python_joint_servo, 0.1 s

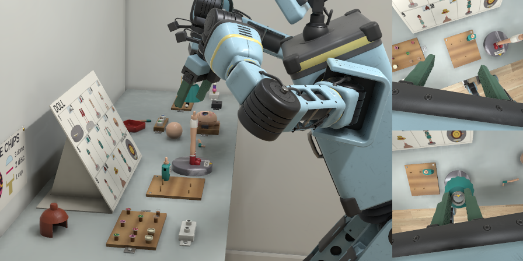R joints 133 17 -78 102 -83 100 -102, 450 -17 266, 21 4 -98, 16 -99 0, 25. L joints 126 62 -66 128 -81 92 -141, 423 227 271, 36 -22 -91, -50 -86 1, 80. Torso joints 410. Base. Camera 275 1758 657, 8 -95 -29, -99 -10 4
right.servo_j([2.317, 0.300, -1.356, 1.788, -1.449, 1.748, -1.786])
right.gripper.move(0.025)
left.servo_j([2.201, 1.080, -1.157, 2.242, -1.408, 1.608, -2.461])
left.gripper.move(0.080)
torso.move(0.410)
base.move(0.000, 0.000, 0.000)

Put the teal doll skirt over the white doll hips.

right.servo_j([2.314, 0.270, -1.363, 1.817, -1.449, 1.737, -1.724])
right.gripper.move(0.000)
left.servo_j([2.224, 1.083, -1.181, 2.240, -1.403, 1.597, -2.462])
